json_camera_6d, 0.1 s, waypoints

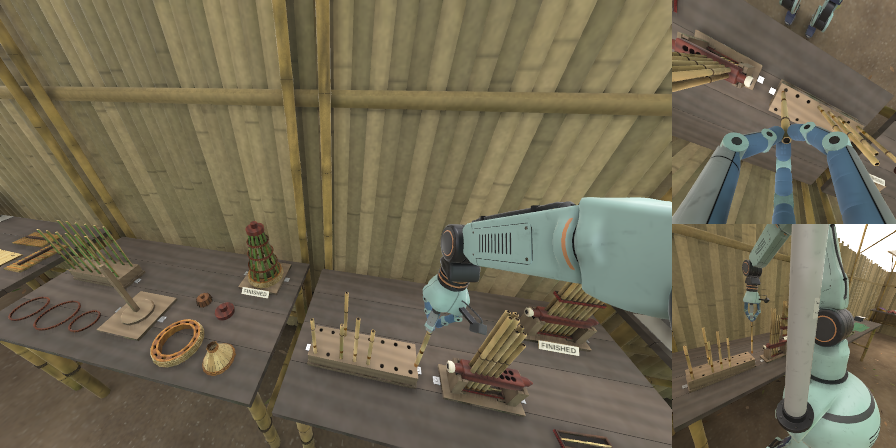R 246 245 560, 0 83 56, -97 -14 20, 5, tips 0 -8 146, 11 7 146, -9 5 146. Base. Head 11 34. Camera 854, 0 -83 -56
{"arm": {"position": [0.246, 0.245, 0.560], "rotation": [-0.244, 0.544, -0.803, -0.970, -0.138, 0.201], "gripper": 0.005, "thumb": [0.000, -0.008, 0.146], "index": [0.011, 0.007, 0.146], "middle": [-0.009, 0.005, 0.146]}, "base": [0.000, 0.000, 0.000], "head": [0.190, 0.590]}

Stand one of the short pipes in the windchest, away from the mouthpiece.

{"arm": {"position": [0.315, 0.217, 0.510], "rotation": [-0.245, 0.541, -0.805, -0.970, -0.138, 0.202], "gripper": 0.010, "thumb": [0.000, 0.009, 0.135], "index": [-0.012, -0.007, 0.129], "middle": [0.014, -0.008, 0.129]}, "base": [0.000, 0.000, 0.000], "head": [0.190, 0.590]}
